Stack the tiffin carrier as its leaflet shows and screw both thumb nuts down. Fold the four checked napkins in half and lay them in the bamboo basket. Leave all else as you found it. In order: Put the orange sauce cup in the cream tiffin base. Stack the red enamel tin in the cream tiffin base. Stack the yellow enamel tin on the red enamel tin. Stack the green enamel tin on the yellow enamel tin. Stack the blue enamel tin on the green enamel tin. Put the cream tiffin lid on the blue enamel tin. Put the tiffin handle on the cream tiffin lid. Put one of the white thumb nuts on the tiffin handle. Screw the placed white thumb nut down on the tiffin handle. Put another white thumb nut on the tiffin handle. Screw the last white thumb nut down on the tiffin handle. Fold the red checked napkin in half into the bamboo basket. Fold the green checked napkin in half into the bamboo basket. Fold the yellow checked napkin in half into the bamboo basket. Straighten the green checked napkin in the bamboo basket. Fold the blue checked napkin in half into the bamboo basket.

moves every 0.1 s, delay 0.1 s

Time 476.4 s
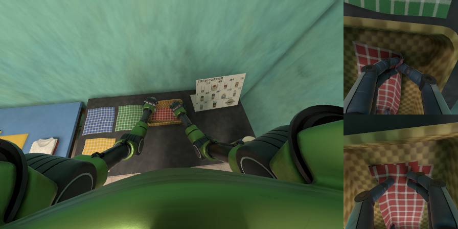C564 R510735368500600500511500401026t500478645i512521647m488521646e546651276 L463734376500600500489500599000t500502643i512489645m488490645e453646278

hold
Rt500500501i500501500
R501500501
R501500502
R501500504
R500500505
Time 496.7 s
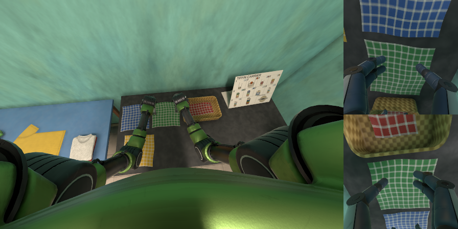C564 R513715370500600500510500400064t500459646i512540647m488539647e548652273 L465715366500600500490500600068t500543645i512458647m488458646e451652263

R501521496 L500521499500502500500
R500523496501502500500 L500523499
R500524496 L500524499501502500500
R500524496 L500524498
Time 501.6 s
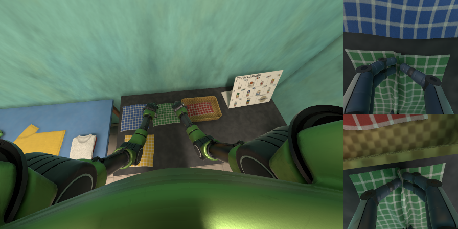C564 R514737368500600500507500400004t500492642i512512644m488512644e547651276 L465736365500600499493501600004t500506641i512484644m488485644e452650268

Lt500502502i500499501m500499501
Ri500506502m500505502 Lt500503502i500498501m500498501
Rt500496501m500505501 Lt500503502i500498501m500498501
Rt500497501i500506501m500505501 Lt500503502i500498501m500498501
Rt500497501i500506501 Li500498501m500498501
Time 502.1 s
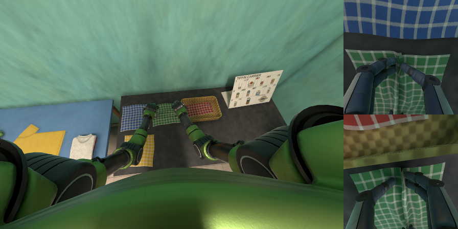C564 R514736369500600500507500400020t500480645i512517646m488518646e547651276 L465736365500600499493501600009t500509644i512483645m488484645e452650268

Ri500505502m500504502 Lt500502501
Ri500504502
Rt500498501
hold
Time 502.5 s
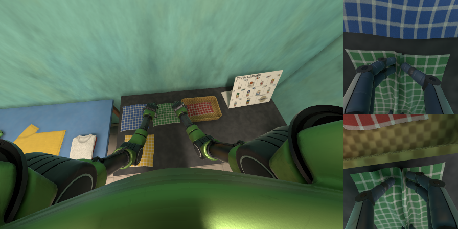C564 R514736369500600500507500400023t500479646i512519647m488519647e546651276 L465736365500600499493501600011t500510645i512482646m488483646e452650268

Rt500501500 Lm500499501
Lt500502501
hold
Rt500501500
L500501499
L500502499
hold
Ri500503501
R501503498
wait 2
Rt500505499i500497500m500497500 Lt500500501
Rt500506500i500495500m500495500 Lt500496498i500503499m500503499
Ri500495500m500495500 Lt500492496i500507498m500506498
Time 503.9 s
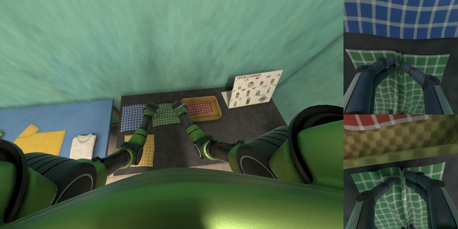C564 R514736369500600500507500400020t500482646i512518647m488518647e546651277 L465736366500600499494501600010t500510645i512482646m488483646e452650269

Rt500505500i500495500m500495500 Lt500489495i500509497m500509497
Rt500506500i500494500m500494500 Li500507498
Rt500506500m500497500 Li500505499
Rt500506500i500499500m500499500
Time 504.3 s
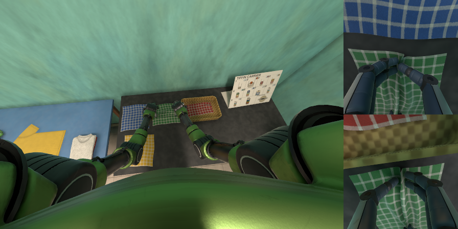C564 R514736369500600499507499400010t500489646i512516647m488516647e547651277 L465737366500600499493501600000t500503641i512487644m488488645e452650269

Rt500506500i500499499m500499499 Li500505499m500505499
Rt500506499
Rt500506499 Lt500495498
Rt500504498i500494499m500496499
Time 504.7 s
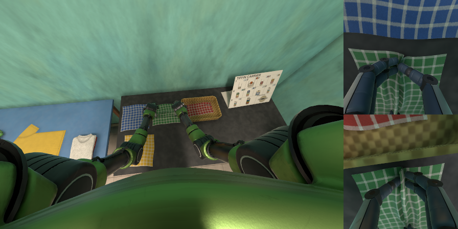C564 R514736369500600500507500400005t500495646i512518647m488515647e546651277 L465737366500600499493501600000t500503642i512487645m488488645e452650269

Rt500507496i500490498m500492498 Li500506498m500505498
Rt500510494i500487496m500489496
hold
hold
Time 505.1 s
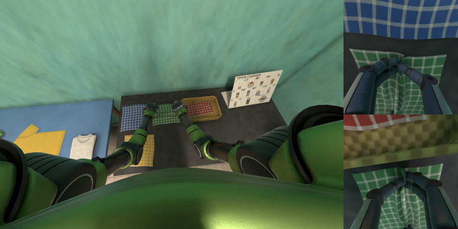C564 R514736369500600499506499400000t500499643i512512646m488512646e546651277 L465737366500600499493501600000t500503642i512487645m488488645e452650269

hold
hold
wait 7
R500499499 L500498499
R500496499 L500495499501500500500
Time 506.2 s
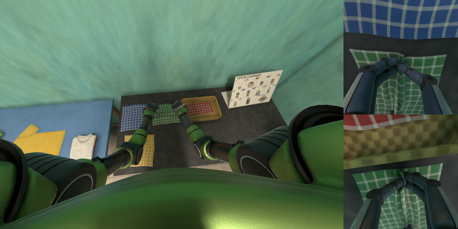C564 R514736369500600500507499400000t500499643i512512646m488512646e547651277 L465737366500600499493501600000t500503642i512487645m488488645e452650269

R500492499 L500492499
R500488499 L500488499
R500485498 L500485499t500495498
R500482498 L500482498
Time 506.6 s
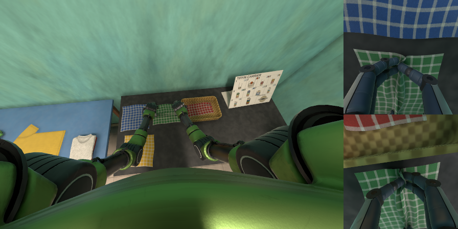C564 R514734368500600500507500400000t500499643i512512645m488512646e547651274 L465734365500600500493500600000t500502642i512488645m488489645e451651266

R500480498 L500480499
R500480499 L500479499t500495498m500505499
R500481499 L500480500
R500483500 L500483499
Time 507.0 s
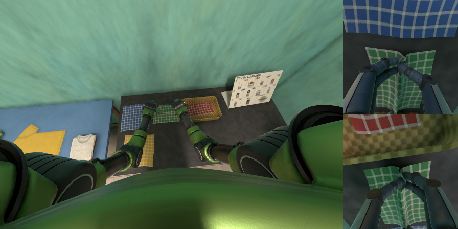C564 R514728368500600500507500400000t500499643i512512645m488512646e548652273 L465728365500600500493500600000t500502642i512488645m488489645e451651264

R501486499 L500487499t500494498i500506499m500506498
R501490499 L500490499
R501494499 Lt500494497i500506498
R500497499 Lt500493497i500507498m500507498
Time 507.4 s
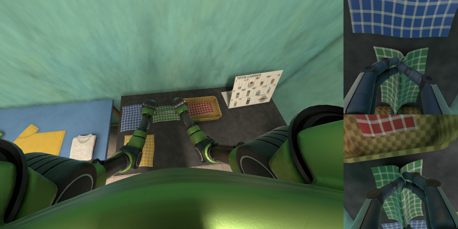C564 R514724368500600500507500400000t500499643i512512645m488512646e548652272 L465724365500600500493500600000t500502643i512489645m488489645e451652264

hold
hold
hold
R500496499 L501496499t500492496i500507497m500508497
R500493499 L501493498
